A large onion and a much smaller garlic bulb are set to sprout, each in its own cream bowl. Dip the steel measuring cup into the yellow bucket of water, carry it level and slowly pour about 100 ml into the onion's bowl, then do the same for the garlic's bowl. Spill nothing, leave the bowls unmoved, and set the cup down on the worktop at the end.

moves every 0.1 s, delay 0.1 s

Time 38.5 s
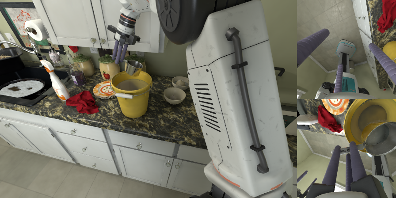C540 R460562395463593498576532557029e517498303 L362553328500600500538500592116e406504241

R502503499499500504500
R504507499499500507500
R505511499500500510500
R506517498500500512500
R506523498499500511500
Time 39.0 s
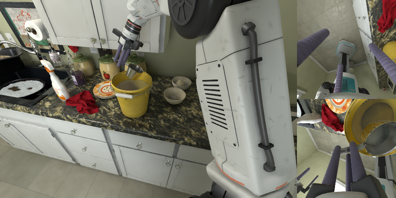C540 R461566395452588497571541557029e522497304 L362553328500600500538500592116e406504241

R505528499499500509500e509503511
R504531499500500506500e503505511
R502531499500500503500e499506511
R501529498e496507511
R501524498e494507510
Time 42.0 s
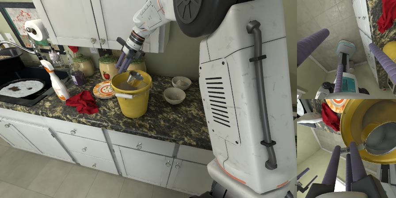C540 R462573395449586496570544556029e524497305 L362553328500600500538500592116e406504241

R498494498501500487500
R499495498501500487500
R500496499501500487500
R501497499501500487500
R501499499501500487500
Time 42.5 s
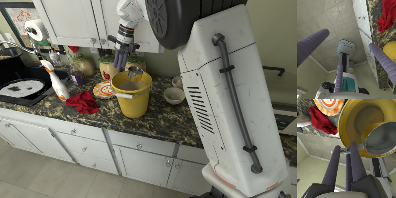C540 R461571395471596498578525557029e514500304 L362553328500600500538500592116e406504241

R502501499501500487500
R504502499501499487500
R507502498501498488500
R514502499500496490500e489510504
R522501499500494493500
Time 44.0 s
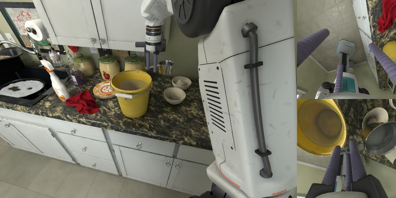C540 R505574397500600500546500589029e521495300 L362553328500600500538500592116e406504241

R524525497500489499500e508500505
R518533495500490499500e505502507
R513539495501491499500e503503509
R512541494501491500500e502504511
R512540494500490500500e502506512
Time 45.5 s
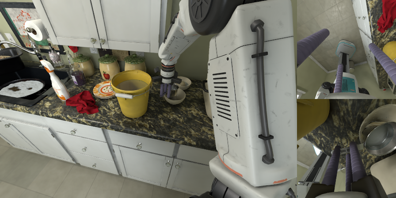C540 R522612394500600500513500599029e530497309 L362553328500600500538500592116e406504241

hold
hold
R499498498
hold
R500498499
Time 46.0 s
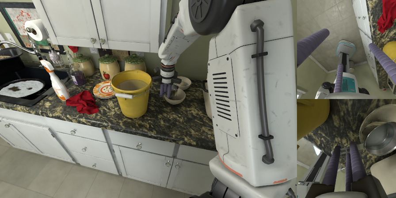C540 R521612393500600499513501599029e530497309 L362553328500600500538500592116e406504241

hold
hold
R500497499500499501500
R500495499499499503500
R501492499497500506500
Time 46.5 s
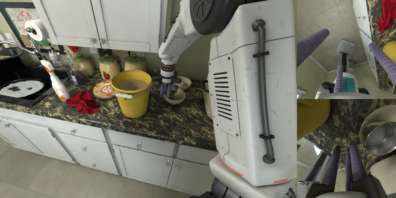C540 R521612394499600499512501599029e531497309 L362553328500600500538500592116e406504241

R501491499495500509500
R502490500494500511500
R502489500494500511500
R502489500494500510500
R501488500495500510500
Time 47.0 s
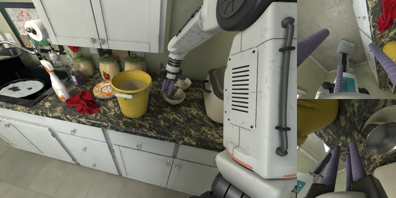C540 R522607394481597488510514598029e544498314 L362553328500600500538500592116e406504241

R501488500495500510500
R502488500495500510500
R503488500494500509500
R503489500494500509500e516512513
R502490500495500509500
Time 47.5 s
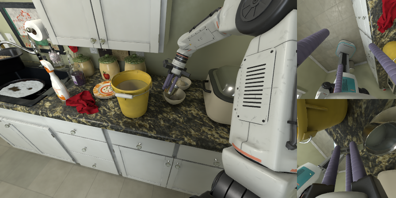C540 R523601395464590477507527596029e558502319 L362553328500600500538500592116e406504241

R502491500496500508500
R502492500497500506500
R502494500498500505500
R502495499498500504500
R502495499498500503500
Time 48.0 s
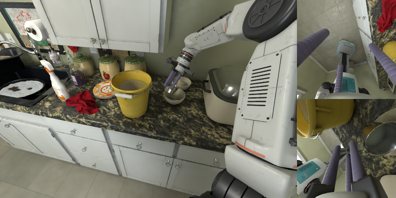C540 R524598396452583471503535594029e566507323 L362553328500600500538500592116e406504241

R501496500499500503500
R501496500499500503500
R501496499499500503500
R501496499498500503500
R501496499498500503500
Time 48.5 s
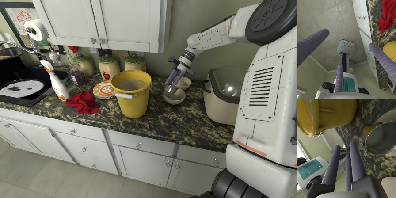C540 R525597396448579468500538593029e570510324 L362553328500600500538500592116e406504241

R501496500499500503500
R502496500499500503500
R502496499498500503500
R502496499498500503500
R502496500499500503500
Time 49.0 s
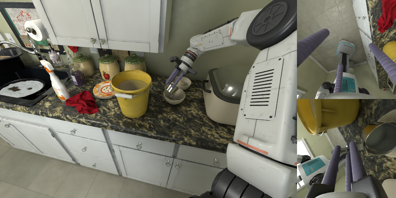C540 R526595397443574465498542591029e573513327 L362553328500600500538500592116e406504241

R502496500499500503500
R502496499498500503500
R502496499498500504500
R502496500498500504500
R502496500498500504500
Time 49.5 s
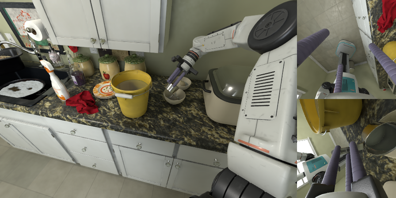C540 R527594397438569462495545589029e577516328 L362553328500600500538500592116e406504241

R502496500498500504500
R503496500498500504500
R503496500498500504500
R503496500498500504500
R503496500497500504500
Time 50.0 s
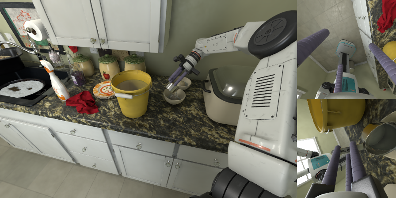C540 R529593398434562459492549587029e581521331 L362553328500600500538500592116e405504241

R502496500497500505500
R503496501497500505500
R504497501497500506500
R504497501497500506500
R505496501497500506500
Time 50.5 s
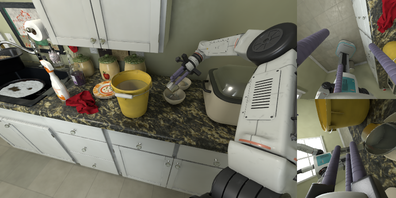C540 R531592400428553455487553584029e584527334 L362553328500600500538500592116e405504241

R504496500497500505500
R504497500498500504500
R503497500498500504500
hold
hold
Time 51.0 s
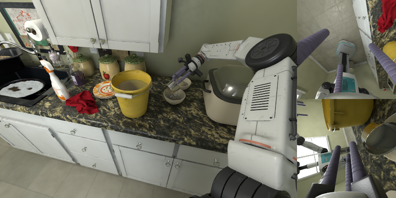C540 R533591401424544453482556581029e588534336 L362553328500600500538500592116e405504240

hold
hold
hold
hold
hold
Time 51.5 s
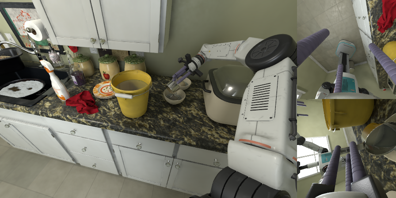C540 R533591401424544453482556581029e588534336 L362553328500600500538500592116e405504241

hold
hold
hold
hold
R499498497
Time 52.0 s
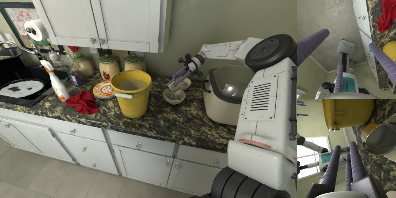C540 R533591401424544453482556581029e588534336 L362553328500600500538500592116e405504240

hold
hold
hold
hold
hold
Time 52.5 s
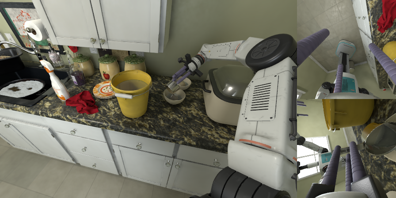C540 R533590401424544453482556581029e588534336 L362553328500600500538500592116e405504240

R497499497501501499500
R495500495502501497500
R492501494504500493500e486483496
R490502492507500488500e479473493
R488503491509500485500e476468489
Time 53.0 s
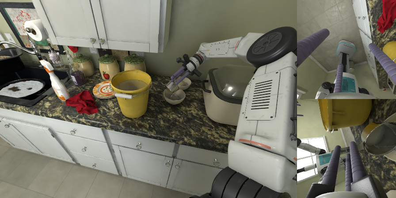C540 R530592399427552455487554583029e586530334 L362553328500600500538500592116e405504240

R488504491510500484500e473468487
R489505492510500484500e470469486
R491506492510500484500
R492507493510500483500
R492507494510500483500
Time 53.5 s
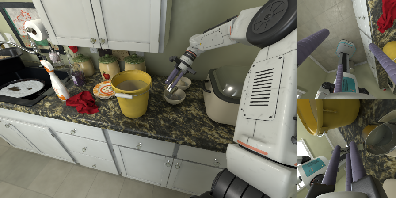C540 R525595396447578467501539592029e572511326 L362553328500600500538500592116e406504241

R493506494510500484500
R494506494510500484500
R496506493509503485500
R499506492507506486500
R502505489505510488500e467488483
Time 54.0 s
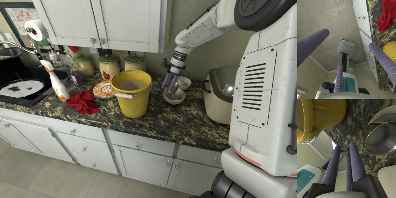C540 R522600393472595484513521597029e554499315 L362553328500600500538500592116e406504241

R504504486503513491500e470490482
R506504484502516492500
R507505484501517493500
R509505485501517493500
R510505485501517493500
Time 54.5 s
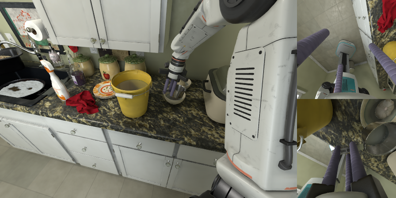C540 R525603386485599494542512590029e540493304 L362553328500600500538500592116e406504241

R510505486502517493500
R511506486502517492500
R512509486501517493500
R513514486501516494500
R513523487500513496500e481506504
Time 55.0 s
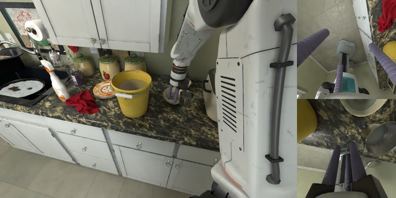C540 R531608379497600499569503572029e528492296 L362553328500600500538500592116e406505241

R511530488500510498500e486508511
R509534491500506499500
R505535495500503499500
R502532497
R501525498501501500500
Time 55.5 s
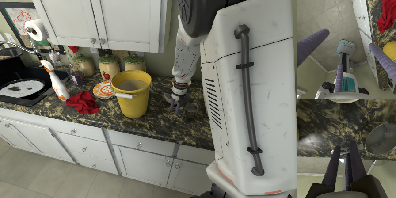C540 R536626375500600499579501562029e523495302 L362553328500600500538500592116e406505241

R500516498
R500510498
R500505499
hold
R500500499
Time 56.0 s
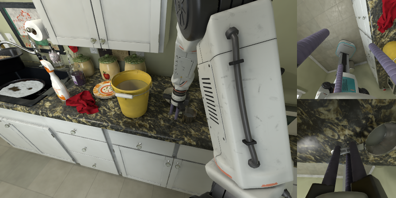C540 R536633375500600500579500561029e523498307 L362553328500600500538500592116e406504241

hold
hold
hold
R502500500499500500537
hold
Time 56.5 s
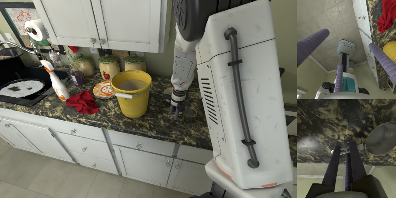C540 R536633375500600500579500561029e523498307 L362553328500600500538500592116e406504241

R502500500
R501498500
R501493499
R500487499
R500478499e496495489
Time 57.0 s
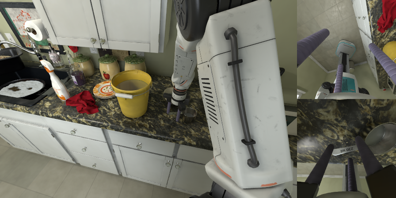C540 R536632375500600499579500561066e523498307 L362553328500600500538500592116e406504241

R500469499500499500504e496493484
R500463499e498491480
R500459499500500500522e499491480
R500455499e500491479
R500452499500500500522e501492479
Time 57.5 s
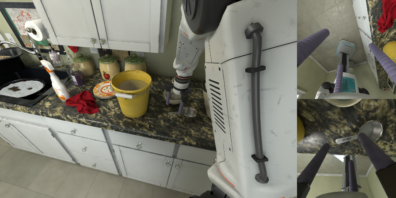C540 R536614375500600500579500562088e523494297 L362553328500600500538500592116e406505241

R501451499e502494480
R501454499499500500512e503495484
R500466499e502497491
R500479500e501499496
R501491500
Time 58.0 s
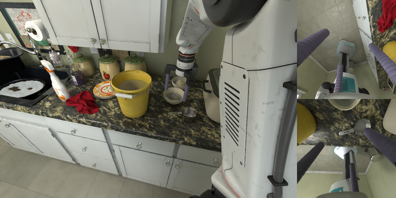C539 R536591375500600499579500562116e524489286 L362553329500600500538500592116e406505241

hold
hold
hold
hold
hold
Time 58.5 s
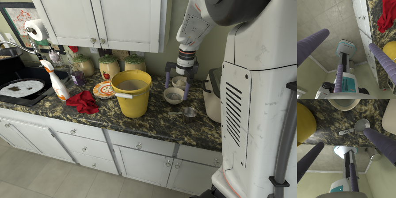C540 R536590375500600499579501562116e525489285 L362553329500600500538500592116e406505241

hold
R501500500
hold
hold
hold
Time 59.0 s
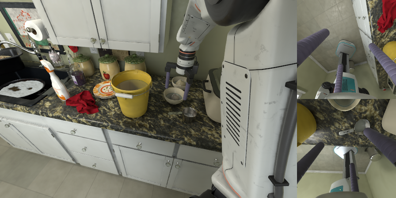C540 R536590376500600499579501562116e525489285 L362553329500600500538500592116e406505241

hold
hold
hold
hold
hold
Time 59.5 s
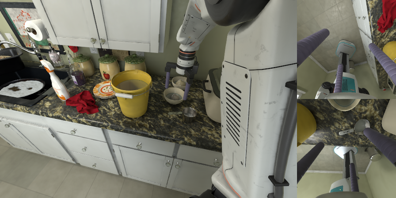C540 R536590376500600499579501562116e525489285 L362553329500600500538500592116e406505241

hold
hold
hold
hold
hold
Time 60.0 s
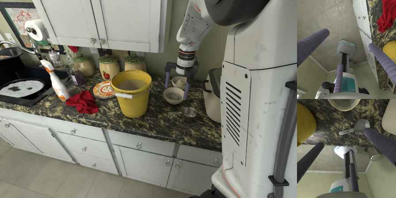C540 R536590376500600499579501562116e525489285 L362553329500600500538500592116e406505241

hold
hold
hold
hold
hold
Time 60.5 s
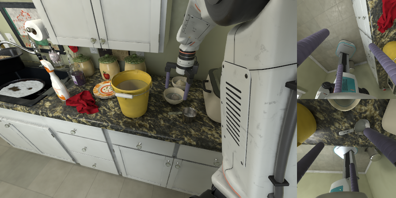C540 R536590376500600499579501562116e525489285 L362553329500600500538500592116e406505241

done
